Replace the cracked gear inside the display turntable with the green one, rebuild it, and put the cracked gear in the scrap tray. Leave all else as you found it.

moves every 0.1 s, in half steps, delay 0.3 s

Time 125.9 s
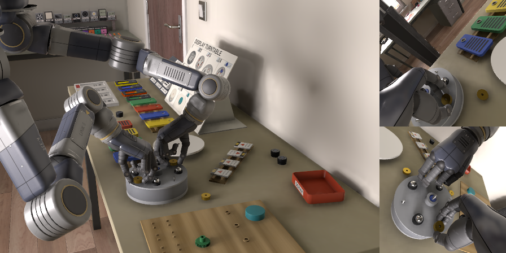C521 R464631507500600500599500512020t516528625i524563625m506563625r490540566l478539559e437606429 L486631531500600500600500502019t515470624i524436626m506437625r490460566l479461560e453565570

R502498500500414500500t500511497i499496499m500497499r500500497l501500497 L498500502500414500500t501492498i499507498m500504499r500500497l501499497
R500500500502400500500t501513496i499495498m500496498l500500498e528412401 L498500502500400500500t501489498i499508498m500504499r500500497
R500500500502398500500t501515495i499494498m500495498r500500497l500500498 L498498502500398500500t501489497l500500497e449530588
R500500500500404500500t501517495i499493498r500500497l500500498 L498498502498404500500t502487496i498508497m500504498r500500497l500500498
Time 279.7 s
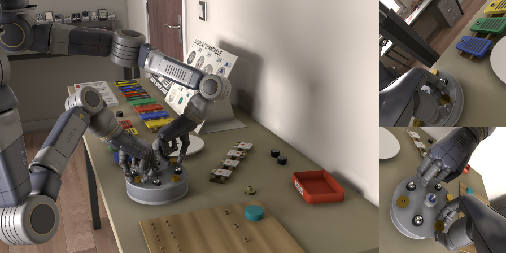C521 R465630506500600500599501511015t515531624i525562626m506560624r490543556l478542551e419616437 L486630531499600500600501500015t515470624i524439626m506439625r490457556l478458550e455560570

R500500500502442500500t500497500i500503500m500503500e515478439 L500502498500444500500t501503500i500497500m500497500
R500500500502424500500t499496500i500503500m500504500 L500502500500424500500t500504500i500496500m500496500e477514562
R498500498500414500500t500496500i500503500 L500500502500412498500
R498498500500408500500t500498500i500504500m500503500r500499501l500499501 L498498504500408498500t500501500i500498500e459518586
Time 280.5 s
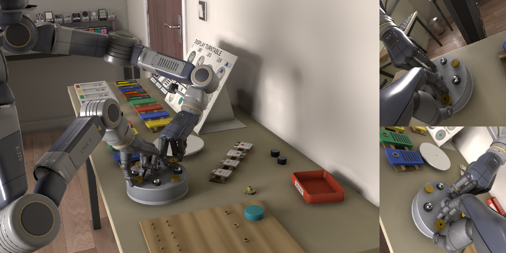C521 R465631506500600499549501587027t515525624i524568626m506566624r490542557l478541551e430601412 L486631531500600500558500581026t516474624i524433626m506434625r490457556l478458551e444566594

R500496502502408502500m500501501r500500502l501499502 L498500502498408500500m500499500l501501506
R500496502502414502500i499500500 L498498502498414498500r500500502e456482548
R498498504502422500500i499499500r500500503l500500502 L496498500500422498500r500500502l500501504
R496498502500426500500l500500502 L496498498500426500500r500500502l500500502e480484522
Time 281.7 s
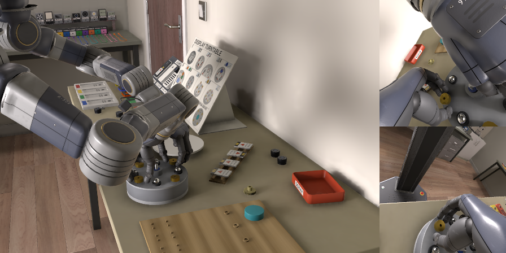C521 R465630507500600500405500532027t515525624i523568626m506568625r490542564l478539559e464577432 L486631532500600500409500542028t515474624i524432625m506432625r490459565l478461559e420580610

Rt500502500i500496499m500498500r500499501 Lt500498500i500501500m501502500
R498500500500502500500t500505500i500494499m500495500r500499501 Lt500495500i500504500m501504500
Ri500494500 L498500500502502500500m500504500
R500500498500502500500t500504500m500496500 Lt500496500i500504500m500504500
R500498498500504498500t500502499i500499499m500499499 L498500500500504500500i500501500m500503500
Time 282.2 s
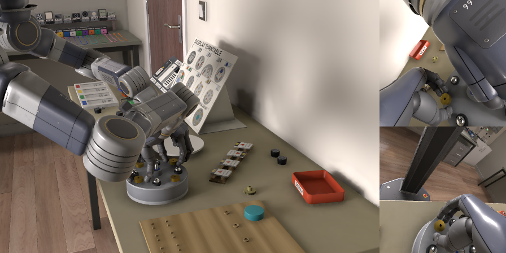C521 R465630507500600500405500531025t515526624i523566625m506567625r490541565l479540559e464577432 L486631532500600500409501541026t515473624i524432625m506433625r490460566l478461559e420581610

R500500498500508498500t501508497i499496498m500497498r500500497l500500498 L498500500500508500500t500496499i499502500
R500500500502516500500t501511497i499494498m500496498 L498500500500516500500t501491497i499504499m500503498r500500497l501500497
R500498500502536500500t501512497i499493498m500495498r500500497l501500497 L498500500500536502500t501486495i498507498m499505497
R498498498500558500500t501511497r500500497e470520450 L498500498500560502500t501488496i499507498r500500497
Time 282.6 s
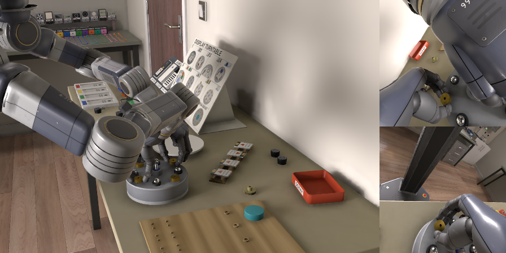C521 R465630507500600499406500533018t515530624i524564626m506563625r490540566l479540559e463578431 L486631532501600500410500543019t515470624i524435625m507437625r490460566l478461559e420580611

R498498498500572500500t501512496i499491497m500494498l501501498 L500500498500570500500t501488496i499507498m500505498r500500497l501500498
R498498498500574500500r500500497l500500498 L500498500500572500500t501487496i499508498m500506498l501500498
R498498498500572500500r500500497l500500498e456522447 L500498500500574500500t501484495i499509498r500500497l500500498
R498498498500576500500i498492498l500500498 L500498498500578500500t502482494i498510497m500508497r500500497l500500498
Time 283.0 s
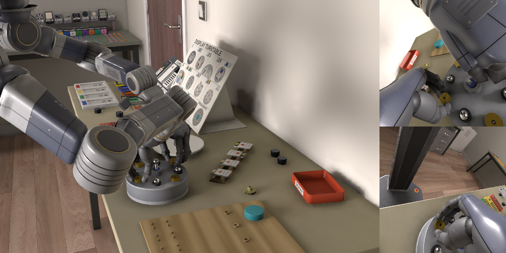C521 R465631507500600500422500562015t515532623i524564625m506562624r490540562l479540556e457582422 L486631532499600501429499570016t515467623i524435625m506438624r490460563l479461556e423572614

R498500498500584500500r500501497l500501498 L498498498498584500500l500500498
R498500498500590500500t503515496i498491498m500494498l500501498 L498498498498592500500t501481493i498512496m500509497r500499497l500499498
R498500498500596500500t503517495i498490497m500493497l500501498 L498498496500598500500t501482494l500499498e565494437
R498500498498600500500t503518494i498489497r500501499 L498500496500602500500
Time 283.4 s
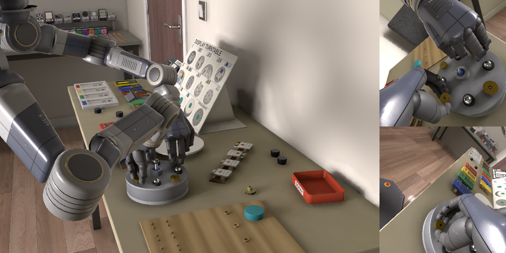C521 R465631506500600500468500595015t514532623i524564625m506561624r490540559l479540553e446588411 L486631532500600501478499597015t515467623i524435625m506438624r490460559l479461554e429572609

R498500498498604500500t503517494l500501499 L496498498500604500500t502483494i499510497m500508497r500499499l500499499e574474416
R498500500500604498500t503515495i499490497m499494498r499501499e436580553 L496498498500604500500t502484495i499509498m500506498
R498498500500604498500t503514495i499491497m499495498r499501499 L496500498500604500500t502485495i499507498r500498499l500499499
R498498500498602500500t503514496i499493498r499501499 L494498498500602500500t501486496m500505498
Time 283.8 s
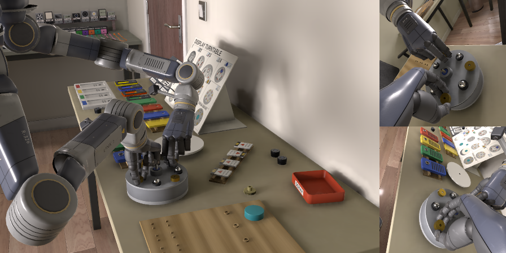C521 R465631506499600499539501592015t515532624i523563625m506561624r490541557l478541551e432598410 L487631532500600500549500587015t515467624i524436625m506439624r490459557l478460552e443569594

R498498500498594500500t502513496m500497499r500501499 L494498500500594500500t501488496i498506498m500504498e534476417
R498500498498580498500i499494498 L496498500502578500500t501489497i499505499m500503499
R498500498498548498500t503513496m500498499r500501500 L496498500502546498500t501489497i499504499r499499500
Rt503512497 Lt501490497m499503499
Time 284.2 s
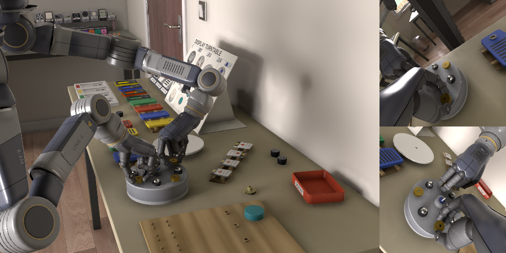C521 R465630506499600501592501539015t515531624i524562625m505560624r490542556l478542551e421613429 L486631531500600499596501528015t515468624i524437625m507439625r490458556l478458551e453564574

Ri499495499
L496500502502500500500t501491498m500502499
Ri499495498 Li499504499
hold
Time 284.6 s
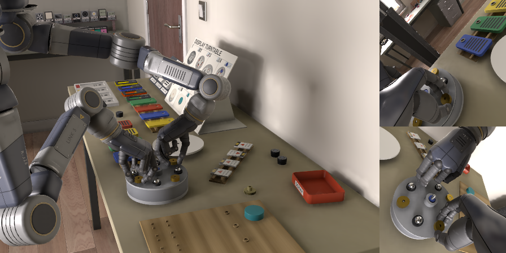C521 R465630506500600501599500510015t514531624i524562625m506560624r490543556l478542551e420615436 L486631531500600499600500500016t515469624i524436625m506439625r490457556l478458551e454562570

Rt502508498i499496499m500499500 Lt500493498i499503499m500501499
R498500500498492500500t500503499i500499500 L496500502500492500500t500497499i500501500m500501500
R498500500500482500500t500499500i500501501m500501500 L496500500500480500500t500501500i500499500m500499500
R500500500500462500500t500498500i500502500m500502500e511488461 L498500500500462498500t500502500i500498500m500498500
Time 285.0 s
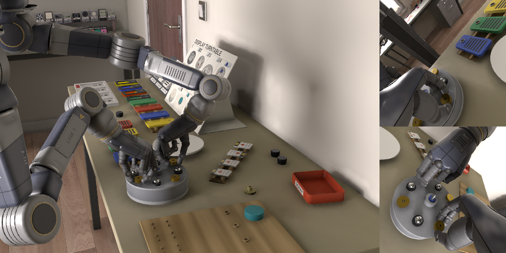C521 R465630506500600500599500511016t515531624i524563625m506560624r490543556l478542551e420615436 L486631531500600500600500500016t515469624i524436625m506439625r490457556l478458551e454562570

R500500500500442500500t500497500i500503500m500504500 L498500502500442498500t500503500i500496500m500496500e488510545
R498500500500424500500t500497500i500504500m500504500 L498500504500424500500t500503500i500496500m500496500
R498500500500412500500i500503500 L498500504500412500500i500498500
R498500500500408500500t500498500 L498500502500408500500t501502500m500498500e454522582
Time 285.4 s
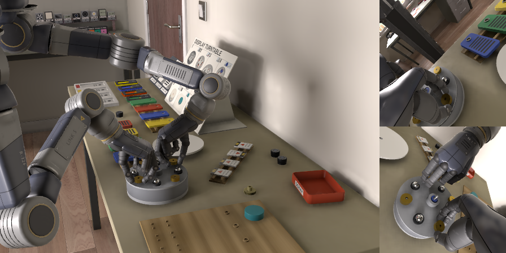C521 R465630506500600500595500531020t515528624i524564626m506562625r490543556l478542551e422612427 L486631531500600500598500520020t514471624i524435625m506437625r490457556l478458551e452564576

R498500500500406500500t500499500m500502500r500498503l501498502 L498498502500408500500m500498500r500502503l500501504
R498498500500406502500r500497504l500499503 L498498502500408500500r500501503l500501503e440520579
R500498500500408502500m501502501r500498506l501498506e569432479 L498498502500406500500r500502507l501502506
R500498502502408500500m501502501l500500504 L498498502500406500500r500500504l501501503
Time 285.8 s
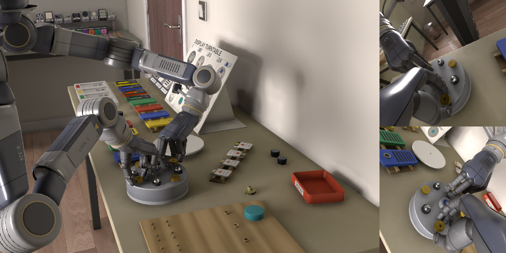C521 R465631506500600499557500582026t515526624i524568626m506565625r490543556l478542551e432599411 L486631531500600500565500576026t515474624i524432625m506434625r490457556l478458551e443569593

R500498504502408500500l500500502 L496498502498408498500r500500504e438508557
R500498502502412500500r500500502l500500502 L496498500498414498500r500500502l500500502
R498498502502418502500r500499503 L498498500500420500500r500500502
R496498502500422502500r500500502 L498500498500422500500r500500502e470506520
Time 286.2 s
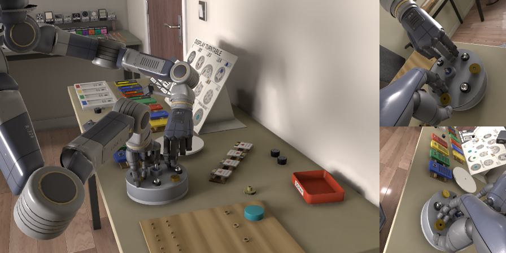C521 R465631506500600499491501600027t515525624i524568626m506568625r490540562l478540556e446586410 L486631532500600501500499600027t515474624i524432625m506432625r490459562l478460556e430572608

R498498500500422500500r500500502l500500501 L496500498500422500500l501500502e462548503
R498498500500422500500l500500501 L496498498500422500500r500501501
R496498500500422500500 L498498500500422500500r500501501e480556479
R496500500500432500500r500500501 L500498502500430498500
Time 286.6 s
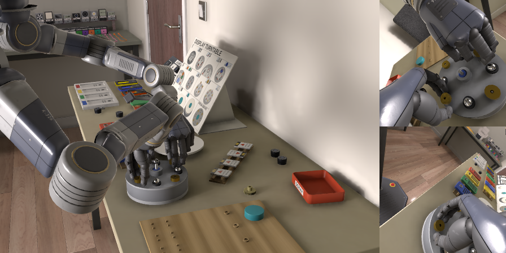C521 R465631507500600500435500576027t515525624i524568626m507568625r490540565l478540558e457581421 L486631532500600501443500582027t515474624i524432625m506432625r490459565l478461558e421575613

R498500500502462500500l501499501 L500498500500458498500
hold
hold
hold
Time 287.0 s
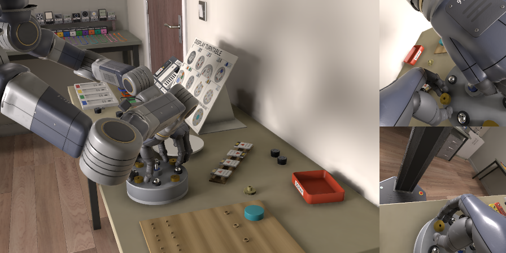C521 R465630507500600500405500533028t515525624i524568626m507568625r490540566l478540559e464577432 L486631532500600499410501543027t515474624i524432625m506432625r490459566l479461559e418585609

Rt500505500i500494500m500495500 Lt500495500i500505500m500504500
L498500502500502500500
R500498498500502498500m500494500 L498500502500504500500t500495500i500505500
R500498498500504498500t501500500i500498499m500499499 L498500500500504500500t500498499i500501499m499500500
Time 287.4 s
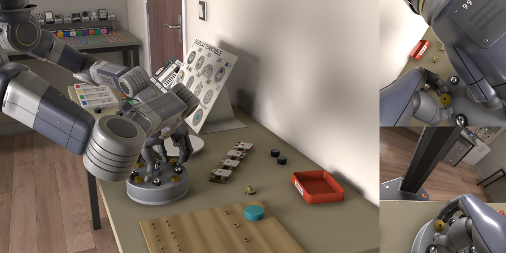C521 R465631507500600500405500531027t515525624i524568626m507568625r490540566l479539560e464577432 L486631532500600500409500541027t515474624i524432625m506432625r490460566l479461559e418585608

R500500498500510500500t501506498i499495498m500497498r500500499l500500499 L498500498500508500500t500492498i499504499m500502499r500500498l500500499
R500500500500520500500t501510497i499493498m499495498r500500497l501500497 L498500500500520500500t501491498m500503499r500500497l500500497
R500498498500544500500t501510497i499493498e483510463 L498500500500544502500t501492498i499505499l501500497
R500498498500566500500t501511497i499491498m500494498r500500497 L498500498502566502500t501491497i499507498m500504499r500500497
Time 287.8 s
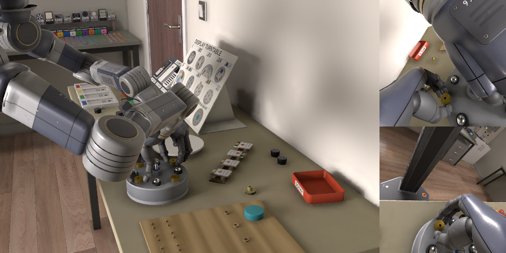C521 R465630507500600500406500533020t515529624i524564626m507564625r490540566l479539560e463577431 L486631532500600500410500543019t515470624i524435625m506436625r490460566l479461559e418584609

R500498498500576500500t501512496i498491497r500500497l501500497 L500500498500576500500t501489496i499509497m500505498r500500497l501499498
R498498498500580500500t501513496i498490497e453522440 L500498498500580500500t501487496i499510497m500506498l500500498
R498498498500580500500t501515495i498489496m499494497r500500497 L498498498500580500500t502484495i499510497m500507497r500500497l500500498
R500498498500586500500t502516495r500500497l500500498 L498498498498586500500t502481494i498512497m499508497l500500498
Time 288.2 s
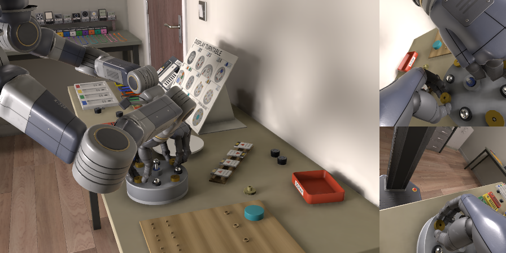C521 R465631507500600500425500566016t515532623i524563626m506561625r490540563l479539557e457581420 L486631532499600501432499573016t515468624i524436625m506437624r490460562l479461557e421576613

R498500498500592500500t502515495l500500498 L498498498498594500500r500499497l500499498
R498500498500596500500i498490497m500495498r500501497 L498498498498600500500t502483494l500499498e566490443
R498500498498598500500l500501498 L496498496500600500500t502485495i498510497m500506498r500499498l500499498
R498498500498600500500 L496498498500600498500t503487496i499509497m500505498r500499498e574472424
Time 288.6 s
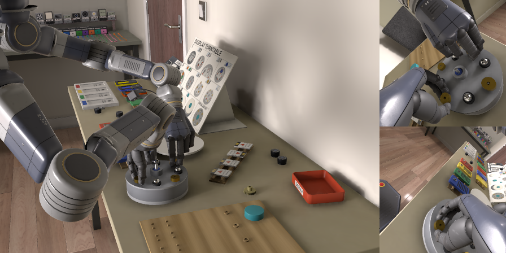C521 R465631506500600500479500598015t515532623i524563625m506561624r490540560l479539554e445587409 L486631532500600500488500599015t515467624i524436625m506438624r490460559l479460554e430575606

R498498500500602498500e437580543 L496498498500602498500t503488496i499508497m500504498l500499499
R498498500500604498500r500501499l500501499 L496498498500604500500t502489497i499507498m500503499r500499499l500499499
R498498500500604498500 L494498500502604500500i499506498r499499499
R500498500498598498500 L496498500502596500500e539472413
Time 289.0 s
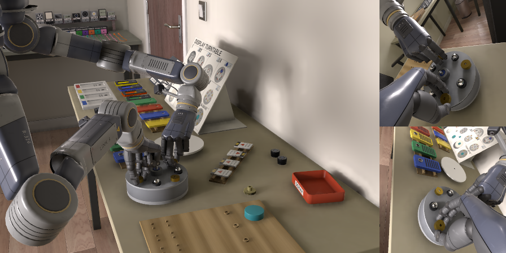C521 R465631506499600500550501586015t515531623i524562625m506561624r490540557l479540552e432599411 L487631532500600500559500580015t515468624i524437625m506438624r490458557l478459552e445569591

R498498500498588500500t503515495i498492497m500497498r499502499l500501500 L496498500502586500500t502487496
R498498498498560500500 L496498502500560500500
R498498498498526498500t503515496i498493498m500497499 L496498502500528500500
hold
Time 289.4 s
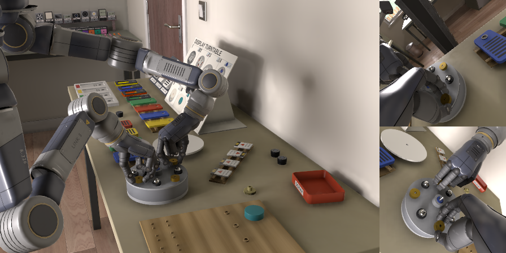C521 R465631506500600501596500529015t514531624i524561625m506560624r490541557l478541551e423613431 L486631531500600500598500519016t515469624i524437625m506439624r490458556l478458551e453564572

Rt503516495i499491497m500496499
R498500498498500500500t503517495i499490497m500495498 Lt501489497m500502499r500499500
R500500498498496500500t501508498i499495499m500497499 L496498502502494498500t500495498i500503499m500501499
R498498500498486500500t500499500i499500500m500501500 L496498502502486498500t500501500i500499500m500499500r500501500
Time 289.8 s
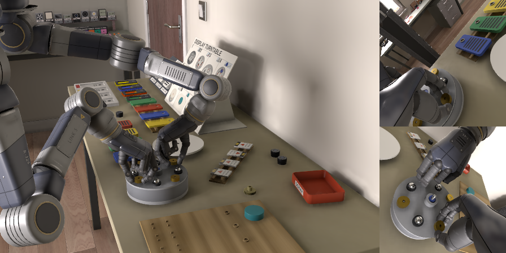C521 R465631506500600501599500510015t514531624i523562625m506561624r490543556l478542551e422615435 L486631531499600499600501499016t516469624i524437625m506439624r489458556l478458551e454563570

R498498500498470500500t500498500i499502500m500502500e513486467 L496500502502470500500t500502500i500498500m500498500r500501500
R498500500498450500500t500497500i500503500m500503500 L498500500500450500500t501502500i500497500m500497500
R500500498500430500500t500497500i500504500m500504500 L498500502500430500500t501502500i500496500m500496500e480512554
R500500498500416500500 L498500504500416500500t501502500i500498500
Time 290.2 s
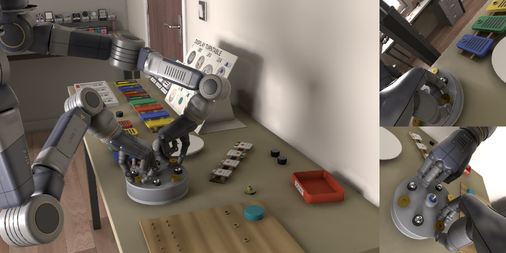C521 R465630506500600500599500517017t514529624i524563626m506561625r490543556l478542551e423613431 L486631531500600500600500507018t515471624i524436625m506438624r490458556l478458551e453564572

R498500500500410500500 L498500504500410498500i500499500
R498500500500406502500i500501500m500502500r500499502l500500502 L500498502500408498500m500499500r500502502l500501501e447526584
R498500500500406502500m500502500r500498506l500499504 L498498502500406500500i500499500m500499501r500501506l501503503
R500498500500408500500r500499504l501497505 L498498502500406500500m500498501r500501505l500501504e436522575
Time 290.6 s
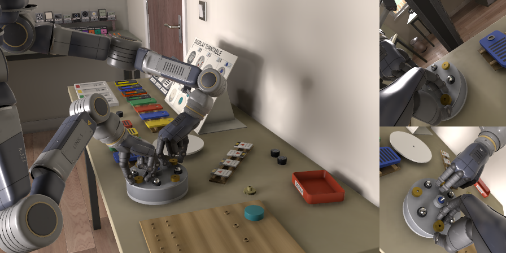C521 R465631506500600500575500566025t514526624i524567626m506565625r490543556l478542551e429603414 L486631531500600500582500558024t516473624i524433625m506434624r490458556l478458551e447569587

R500498502502408500500r500499503l501498505e562438497 L498498502498408500500t499501500l501502504
R500498502502406502500m501501501r500498503l500500503 L496498502498408500500r500500502l501501505
R500498502500408502500r500498504l500500503 L496500500500408500500r500500502l501501504e442506551
R500498504502412500500t501499501 L498498500500412500500m501500500r500500502l501500504
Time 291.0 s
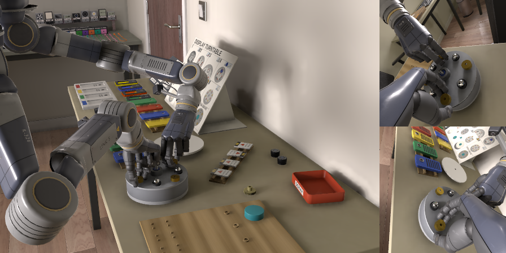C521 R465631506500600499515501599026t514526624i524568626m506567625r490541561l478540555e443586407 L487631532500600501525499597026t516474624i524432625m506433625r490459561l478460554e434573603

R498498504502414500500 L496498498498416500500r500500502l500500502e454524522
R496498500500414500500t501500500r500501501l501500501 L496498498500416500500r500500502e452562498
R496498500500416500500r500501501 L498498500500416500500r500500502
R498500500500420500500r500501501 L498498500500418498500r500500502
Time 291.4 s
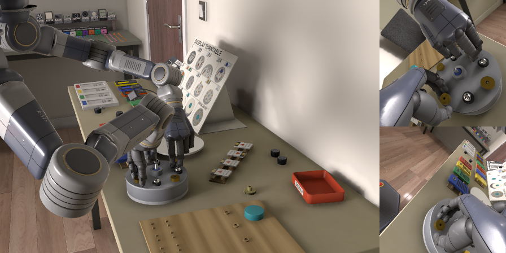C521 R465631507500600500450500586027t515525624i524568626m507568626r490539564l478539559e455580416 L486631532500600501459499591027t515474624i524432625m506432625r490459563l479461559e422576612

R498500500500430500500 L500498500500428498500
R498498500500460500500 L500498500500458500500
hold
hold
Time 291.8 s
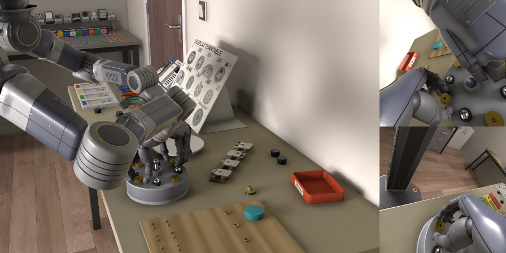C521 R465631507500600500409500541027t515526624i524568626m507568626r490540565l479539560e464576430 L486631532500600499414500551027t515474624i524432625m507432625r490460566l478461560e416588608

Rt500501500i500497500m500498500 L498500500502502500500t500499500i500501500m500502500
R498500500500502500500t500504500i500494500m500494500 Lt500495500i500504500m500505500
R500500500500504500500 L498500500500502500500
R500500498500504500500t500504501 L498500500500504500500i500504500m500504500
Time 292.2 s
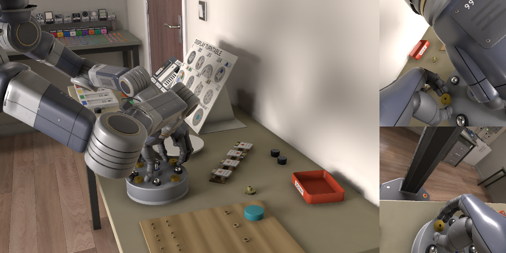C521 R465630507500600500405500531027t515526624i524568626m507568626r490540566l479539560e465576432 L486631532500600499409500541027t515474624i524432625m507432625r490460566l478461560e416589607

R498500498500510498500t500501500i500497499m500498499e499496490 L498500500500510500500i500501500m500501500
R500500498500520498500t501507498i499494498m499496498r500500499l500500498 L498500498500520500500t501491497i499504499m499504498r500500498l501499498
R500500498500544500500t501512496i499492497m499494497r500500497 L498500498502546500500t502483494i498508497m499508496r500500497
R500500498500570500500t501510497i499493498l501500497e465522441 L498500500502570500500t502480493i498510497m499510496l501500497
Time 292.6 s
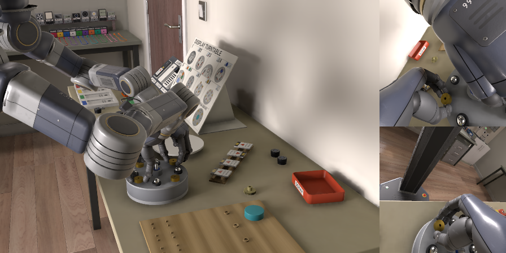C521 R465630507500600500406500533019t515529625i524564626m507563626r490540566l479539560e464575431 L486631532500600500410500543020t515470624i524435625m507436625r490460566l478461560e416588607

R500498498502582500500r500500497 L500500500500580500500t502481493i499511496m500510496r500500497l501500497
R500498498502582500500t501511497i498493498r500500497l501501498 L500498498500582500500t501482494r500500497
R500498498500582500500t501513496i498491497m500494498l500500498e451518442 L498498498498584500500l500500498
R498498498500588500500r500500497l500500498 L498498496498590500500i498511497r500500497l500500498
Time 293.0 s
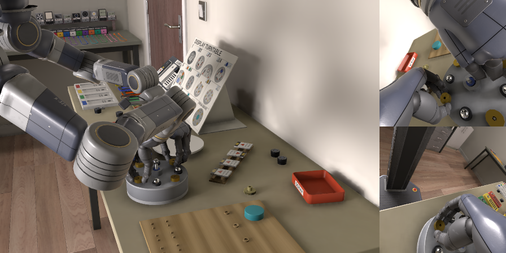C521 R465631507500600499426500567016t515531624i524562625m506562625r490540563l479540557e457580419 L486631532500600501433499575016t516467623i523435625m506438624r490460563l479461557e420580611

R498500498500596498500l500500498 L498498496500596500500
R498500498498598500500r500501497l500501498 L496498496500598500500r500499497l500499498
R498500498500598500500 L496498498500598500500e573474434
R498500498500600500500r500501498l500501498e441570517 L496498498500600500500t503483494i498509497m500508497r500499498l500499498
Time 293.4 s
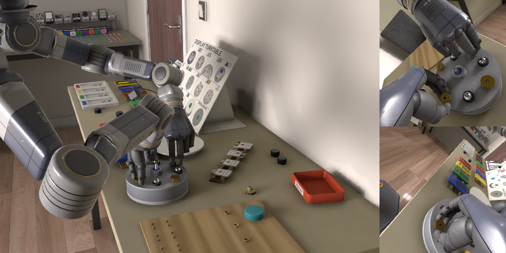C521 R465631506500600500482500598016t515531624i524563625m506562625r490540560l479540555e446584408 L487631532500600500492500600015t515467623i524436625m506438624r490460560l479461554e430577605

R498498498500602500500 L496498498500604500500t502488496i499506498m500506498r500499498
R500498500498604498500 L496498498500604500500t502489497m500505499e563466407
R500498500498604498500t503512496r500501499l500501499 L496498500500602500500t502487496m500506498r500499499l500499499
R500498498498596498500 L496498500500594500500t503484495i498507498r500499499
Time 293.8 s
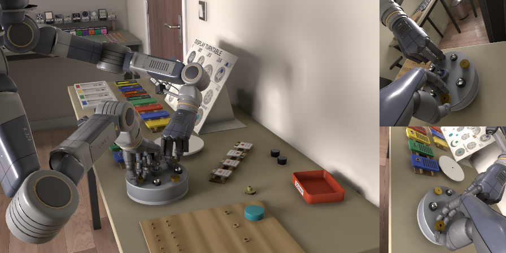C521 R465631506499600500554500584016t514531624i524562625m506562625r490541557l478541552e433598411 L487631532500600500562500578015t514468624i524437625m506438625r490459558l478460552e445571589

R498498498498584498500i499494498m500496498 L496498500502584500500t503483495m500506497e525476432
R498498498498554498500r499502499 L496498502502554498500r499499499
L496498502t502484495i499507498
R498498498498504500500 L496498502502504500500
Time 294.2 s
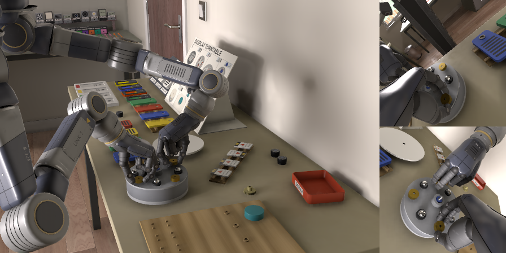C521 R465631506499600501596500526016t515530624i524561625m506561625r490542556l478542551e426612430 L486631531499600499599501516016t515469624i524437625m506439625r490458556l478459551e453565572

hold
hold
R498498498500492500500t501511497 L496498502500490498500t501487496i499506498m500504498
R498498498500480500500t501505499i499497500m500499500 L496498502500480498500t500495498i500503499m500502499
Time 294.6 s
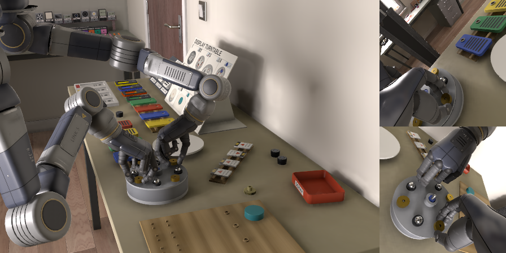C521 R465631506500600500599500510016t515530624i524562625m506561625r490543556l478542551e425613434 L486631531499600499600501499016t515469624i523437625m506439624r489457556l478458551e454564570

R498498498500462500500t500499500i500501500m500501500 L496500502502462500500t500501500i500499500m500499500
R500498498500442500500t500498500i500502500m500502500e515468437 L496500500502442500500t500502500i500498500m500498500e485512539
R500500500500424500500t499497500i500503500m500503500 L498500502500424500500t501502500i500496500m500497500
R498500500500412500500i500503500m500503500 L498500502500412500500t501502500m500497500
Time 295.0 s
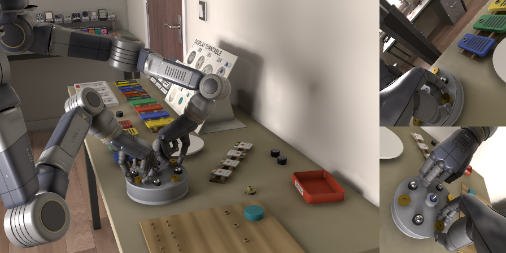C521 R465631506500600500598500520017t516530624i524562626m506561625r490543556l478542551e425612429 L486631531500600500600500509017t515470624i524437625m506439625r489457556l478458551e453566573

R496500500500406500500i500503500m500504500r500499501l500500501 L498500502500408500500e450528582
R496500500500406500500t500499500m500503500r500498504l501498503 L498498504500406498500
R498498500502406502500r500499504l500499502 L498498504500406498500e440526577
R498498502502406502500i500501500l500500502 L498498502498408500500m500498500r500501502l500501501
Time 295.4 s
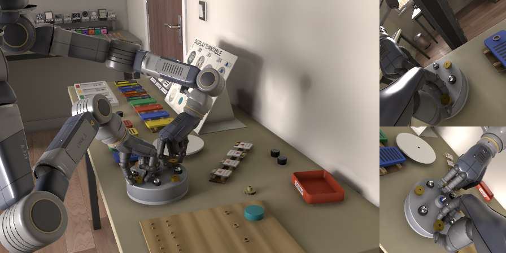C521 R465631506500600499570501571023t515527624i524566626m506565625r490543556l478542551e432599412 L486631531500600500577500563023t515473624i524433625m506435625r489457556l478458551e445571588

R500498502502408502500m500501500r500500502l500500502e561440505 L498500500498408500500t500501500r500502506l501502505
R500498502502408502500r500499503 L498500502500408500500i500499500m500498500r500501505l500501504
R498498502502408500500r500498503 L496498502500408500500r500501503l501501503e443506545
R498498504502410500500r500499503l500500502 L496498500500410500500r501502503l501502503e450512532
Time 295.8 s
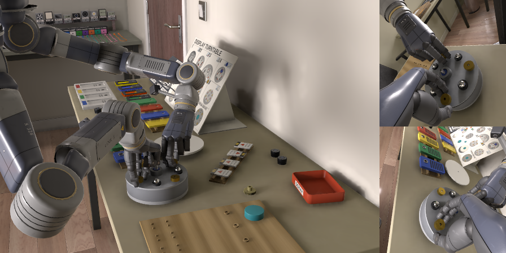C521 R465631506500600499508501600026t515526624i524568625m506567625r490542560l478541554e446582406 L486631532500600500518500598025t515473624i524433625m506434625r490458557l478459551e431577604

R498498502500412500500 L496498498500414500500m500499501r501502504l501502503e457532511
R498498502500414500500i499500500r500500502 L496498498498414500500
R498498500500416500500r500500502l501500501 L498498500500416498500r500500502
R496500500500420500500r500500502 L498498500500420498500l500499501
